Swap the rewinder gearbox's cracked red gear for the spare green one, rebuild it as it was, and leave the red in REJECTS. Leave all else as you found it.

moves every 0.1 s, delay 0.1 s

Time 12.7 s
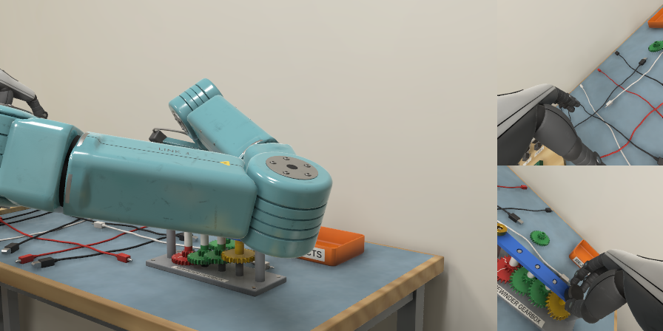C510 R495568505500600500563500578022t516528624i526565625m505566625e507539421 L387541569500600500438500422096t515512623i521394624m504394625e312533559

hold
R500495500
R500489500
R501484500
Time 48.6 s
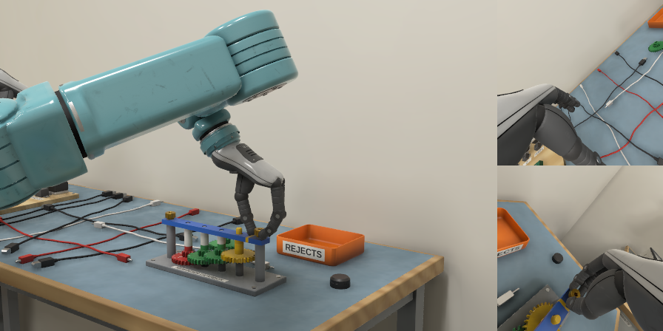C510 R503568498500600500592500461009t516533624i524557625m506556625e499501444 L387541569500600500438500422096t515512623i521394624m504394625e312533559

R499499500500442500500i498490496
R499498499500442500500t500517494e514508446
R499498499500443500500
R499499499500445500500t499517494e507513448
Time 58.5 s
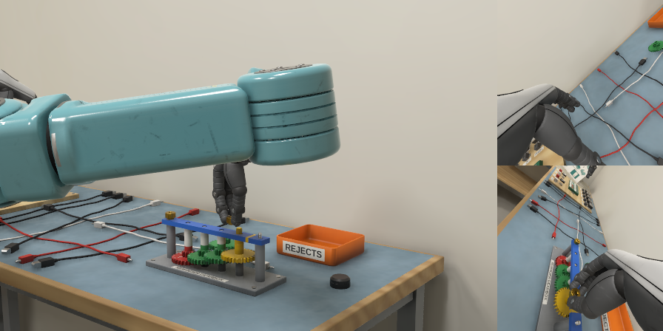C510 R491563499501600499466501594007t515535624i524558625m506556625e508514407 L387541569500600500438500422096t515512623i521394624m504394625e312533559

R478511501500535501500
R479512502500535501500e500493518
R480512502501535501500e499492526
R480511503501535500500
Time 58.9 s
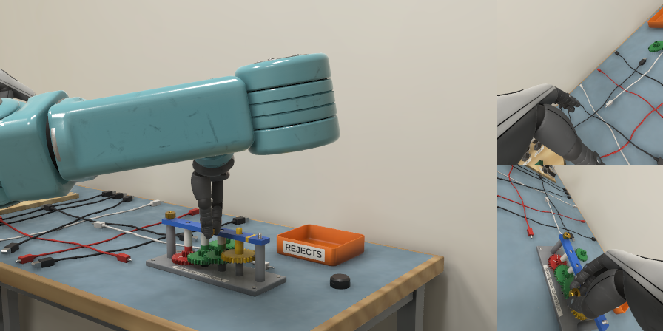C510 R482568500500600499515501599007t515534624i524558625m506556625e508511410 L387541569500600500438500422096t515512623i521394624m504394625e312533559

R479511503501536500500
R480513502500536501500
R482514502500536501500e489500554
R484515502500535500500e485501554
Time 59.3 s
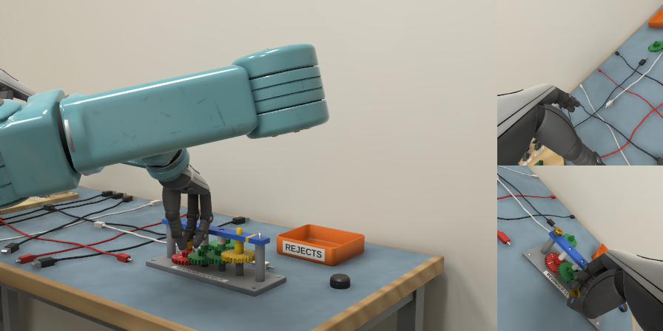C510 R474573501500600500561500579007t515534624i524558625m506556625e506510427 L387541569500600500438500422096t515512623i521394624m504394625e312533559

R488516501500535500500e482505550
R491516501500536500500
R495516500500536500500
R497515500500535501500e481505532
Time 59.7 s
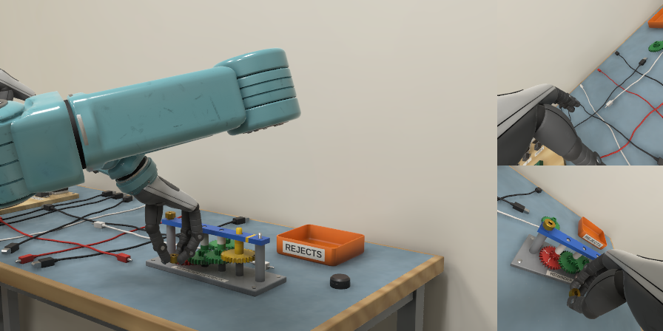C510 R468580501500600500592500539007t515534624i524558625m506556625e500512448 L387540569500600500438500422096t515512623i521394624m504394625e312533559

R498513500500533501500e481495527
R499511500500531500500e482493523
R500510500500520500500
R501509501500508500500t501513496i498492497m500494497
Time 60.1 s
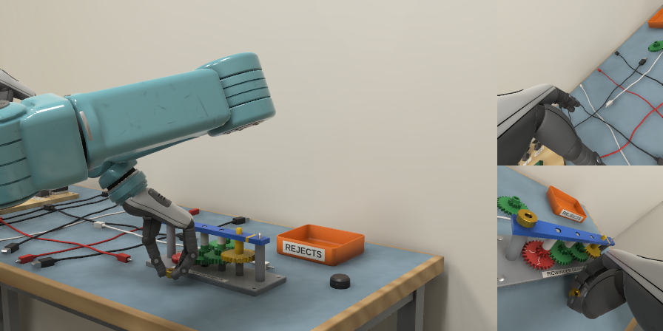C510 R467586501500600500600500491007t515534624i524558625m506556625e493513459 L387541569500600500438500422096t515512623i521394624m504394625e312533559

R501507500t500505499i499497499m500498499
R500503500500499500500t500499500i500501500m500501500
hold
Rt500499500i500502500m500502500
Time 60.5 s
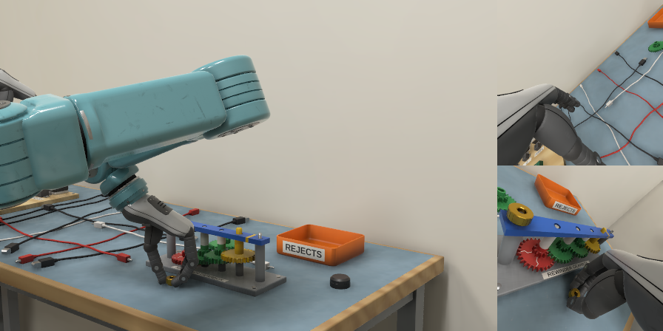C510 R468588501500600500599500485009t515533624i524558625m506557625e492514461 L387540569500600500438500422096t515512623i521394624m504394625e312533559

Rt500498500i500502500m500503500
Rt500495500i500506500m500507500
Rt500491500i500510500m500512500
Rt500490500i500510500
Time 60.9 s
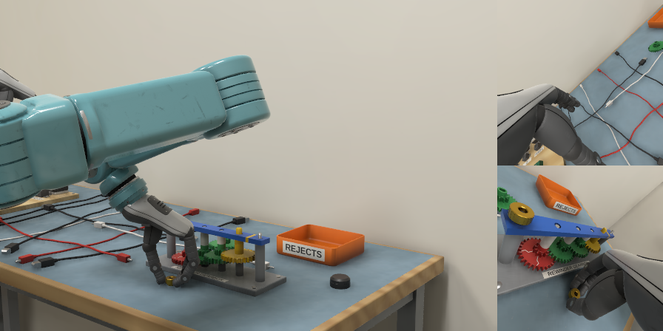C510 R467588501500600500599500485015t515531624i524561625m506560625e492514461 L387541569500600500438500422096t515512623i521394624m504394625e312533559

Rt500492500i500508500m501506500
R500497500i500505500
R500491500t500501500
R500483501500503500500t500504500i500499500m500499500e498487499
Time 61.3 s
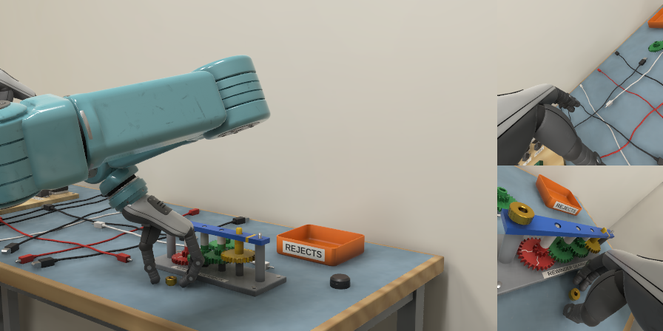C510 R467588501500600500599500485034t515521624i524572625m507570625e492514461 L387541569500600500438500422096t515512623i521394624m504394625e312533559

R500478502500509500500i500496500e494478501
R500475507500515500500e487473506
R499472517500518500500e481473511
R497469528500519500500e475478517
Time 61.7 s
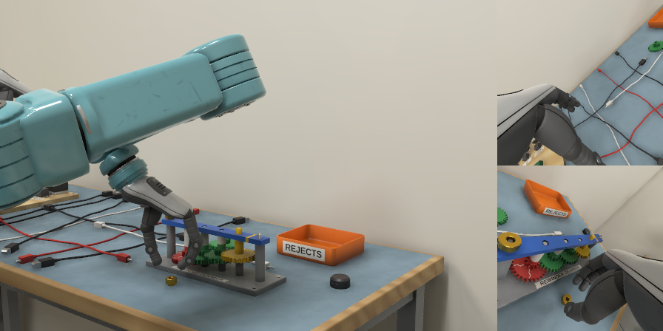C510 R467579502500600500596500474029t515525624i524569625m507569625e489506461 L387541569500600500438500422096t515512623i521394624m504394625e312533559

R496469535500519500500e468480521
R495469538500519500500e467488523
R496470538500519500500e470500524
R496476536500519500500e470510524
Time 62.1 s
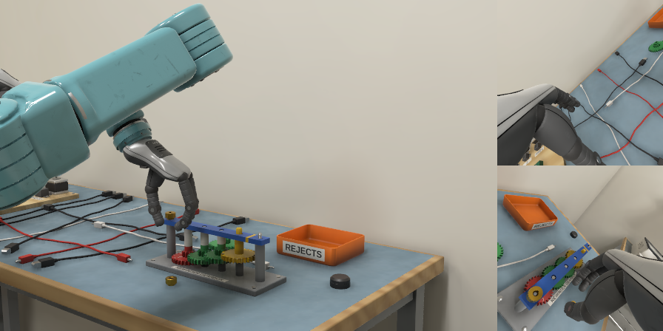C510 R466566516500600500585500448028t515525624i524569625m507569625e477498469 L387540569500600500438500422096t515512623i521394624m504394625e312533559

R498487531500519499500e470516524
R498498523501517499500e474516520
R499508512501514500500e483513513
R500512504501510500500
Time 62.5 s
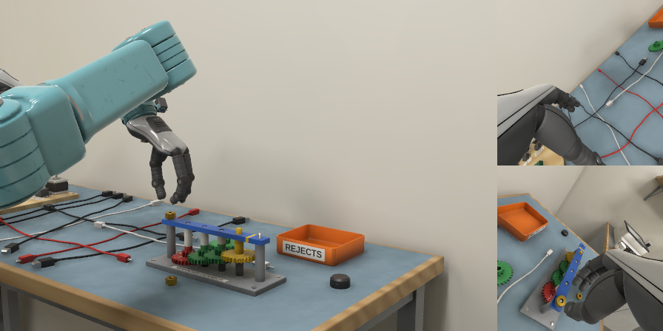C510 R464560529500600499569500427028t515525624i524568625m507569625e465503479 L387540569500600500438500422096t515512623i521394624m504394625e312533559

hold
hold
hold
R501500500500501500500
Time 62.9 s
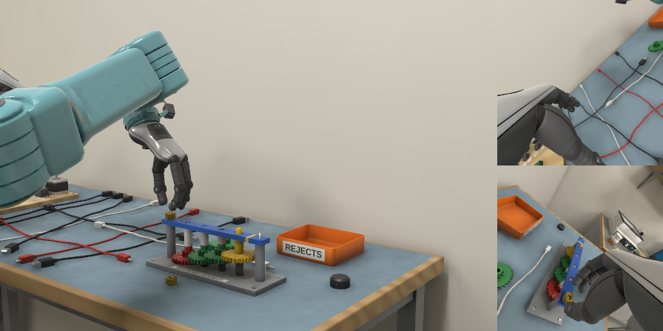C510 R464563530500600500562500421028t515525624i524568625m507569625e463506481 L387541569500600500438500422096t515512623i521394624m504394625e312533559

hold
hold
R499506500i500499500m500499500
R499512500t500503500i500497500m500496500
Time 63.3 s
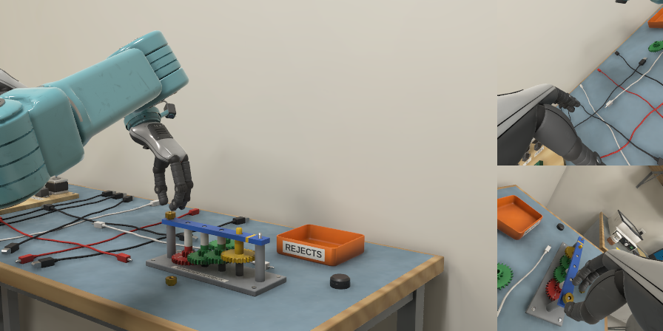C510 R465563530500600500561500421028t515525624i524568625m507569625e463506481 L387541569500600500438500422096t515512623i521394624m504394625e312533559

R500513500i500497500e504511501
R500510500500499499500t500504500i500496500m500496500e504511501
Rt500503500i500496500m500496500e502505500
R500501500500499500500t500503500i500496500m500496500
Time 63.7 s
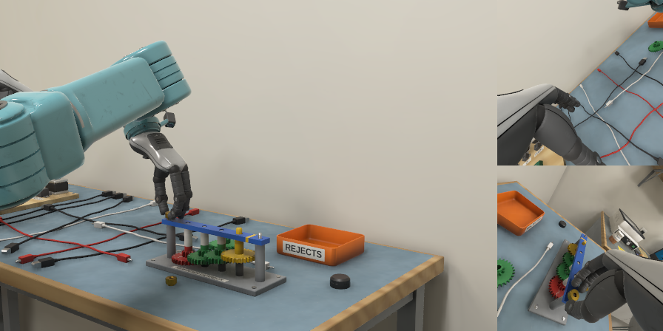C510 R464568530500600500562500421022t515528624i524565625m507565625e464510481 L387541569500600500438500422096t515512623i521394624m504394625e312533559

Rt500503500i500496500m500496500
R500501500500495500500t500503500i500496500m500496500
R500501499500476500500t500503500i500496500m500496500e517503493
R499500500500455500500t500499500i500496500m500496500
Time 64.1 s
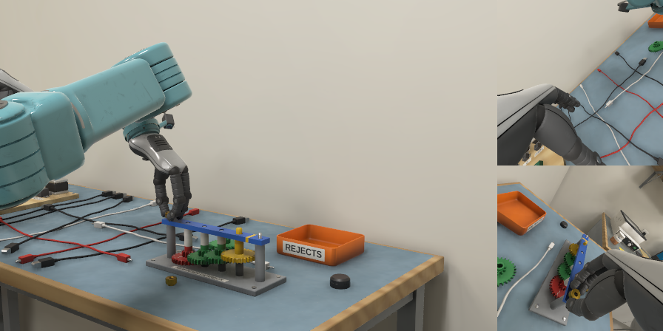C510 R464568530500600500564500423014t515531624i524560625m507560625e465510481 L387540569500600500438500422096t515512623i521394624m504394625e312533559

R500500500500445500500t500501500i500501500m500501500e527480479
R499500501500443500500t501510497i499496498m500497498
R499500500499443500500t502519494i498492497m499493496
R499500499500443500500t502524491i498488496m499489495
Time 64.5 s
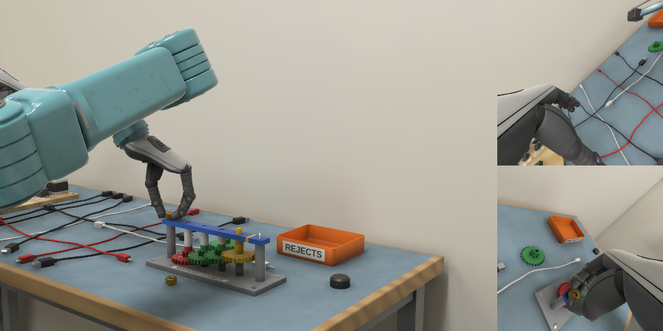C510 R464568530500600500599500484011t516533624i524559625m507559625e475504473 L387540569500600500438500422096t515512623i521394624m504394625e312533559

R499499499500442500500i498488496m499489495
R499499499500442500500i498488495m500489495
R500499499500443500500i497487495e533503459
R499499499500444500500
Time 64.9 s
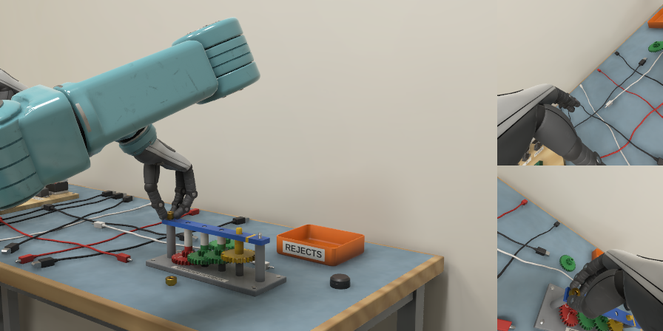C510 R464568529501600500578499562007t516536623i524559625m506557624e490502459 L387541569500600500438500422096t515512623i521394624m504394625e312533559

R499499499500447500500
R499500499499450500500
R499500499499453500500
R499499500500457501500
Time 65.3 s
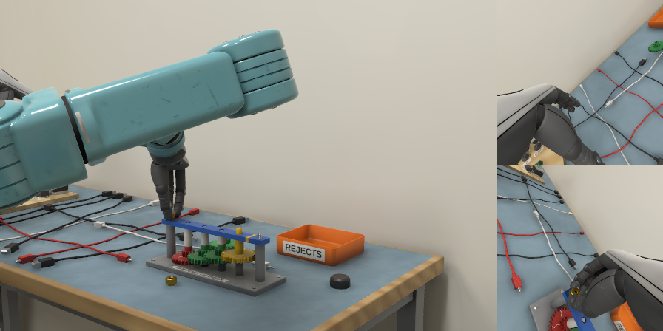C510 R465568529501600500512500599007t516536623i523559625m507557625e500506444 L387541569500600500438500422096t515512623i521394624m504394625e312533559

R499499500500459501500
R499499500500458500500e503530505
R499500500499456500500
R500500500499453500500
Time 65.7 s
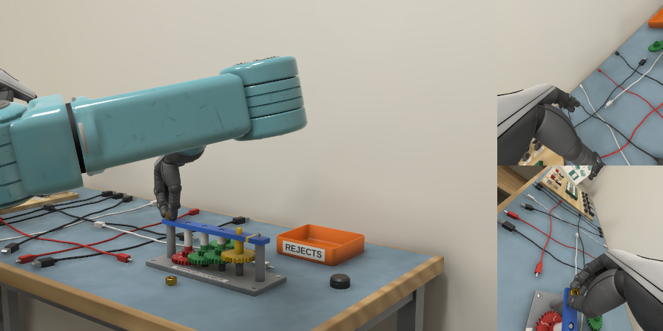C510 R465568530501600500453500588007t516536623i523559625m507557625e503515442 L387540569500600500438500422096t515512623i521394624m504394625e312533559

R500500500499448499500
R500500499500444499500
R499500499500442499500
R499500499500450500500
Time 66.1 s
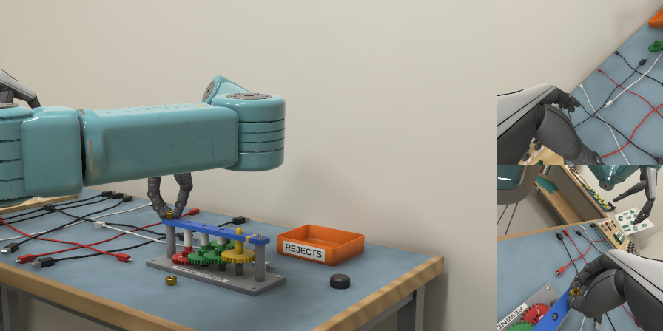C510 R465568530500600500406500534007t516536623i523559625m507557625e497524455 L387541569500600500438500422096t515512623i521394624m504394625e312533559

R499500499499472500500t500521492i498487495
R500500498499491499500
hold
Rt502523491i498490496
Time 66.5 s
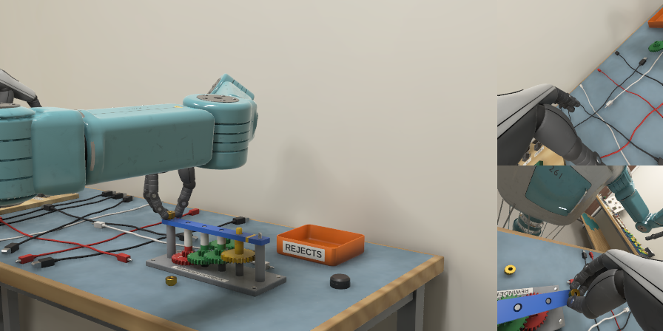C510 R464568530498600500401498489007t515534624i524557625m507557624e487525467 L387541569500600500438500422096t515512623i521394624m504394625e312533559

R500500500500500500500
hold
hold
hold
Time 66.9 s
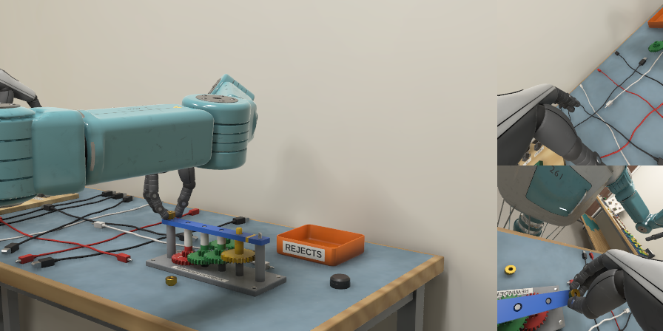C510 R464568530498600500401498488007t514534624i524556625m507557624e487525467 L387541569500600500438500422096t515512623i521394624m504394625e312533559

R500500500500500500500
hold
hold
hold
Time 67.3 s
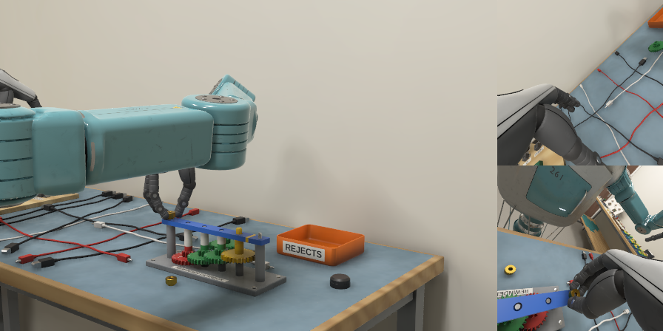C510 R464568530497600500401497488007t514534624i524557625m507557624e487525467 L387541569500600500438500422096t515512623i521394624m504394625e312533559

Rt504523490
R500500500500501499500t502513496i499495498m499495498
R500500499500502497500t500501500i500499500m500499500
R500500499500503497500t500499500i500501500m500501500
R501500499500503498500t500499500i500502500m500502500
R501501499500513499500t500499500i500502500m500502500
